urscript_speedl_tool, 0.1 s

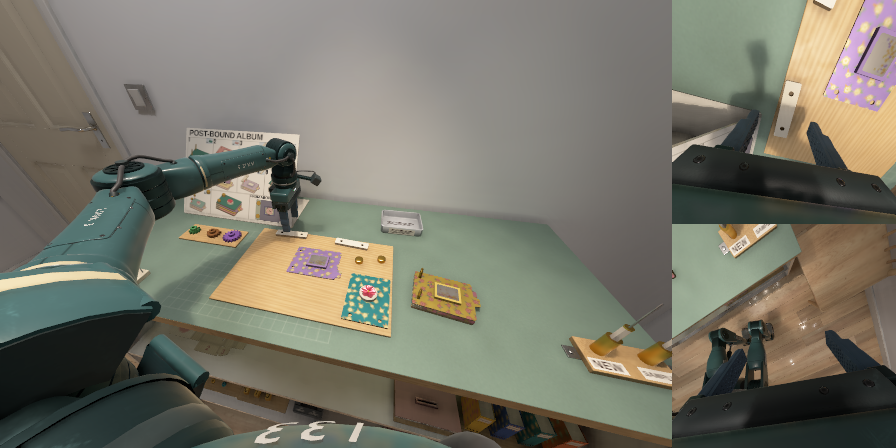R 459 203 -29, 0 100 0, 87 0 -49, 110. L -138 394 560, 0 100 0, -16 0 -99, 68. Base. Head 29 36. Camera 455, 0 59 81, 100 0 0

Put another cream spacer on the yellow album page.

speedl(in_tool([0.000, 0.000, 0.000, 0.00, 0.00, 0.00]), a=5) # right
rq_move(0) # right
speedl(in_tool([-0.003, 0.000, 0.020, 0.00, 0.00, 0.00]), a=5) # left
rq_move(98) # left
set_base([0.000, 0.000, 0.00])
set_head([0.00, 0.00])
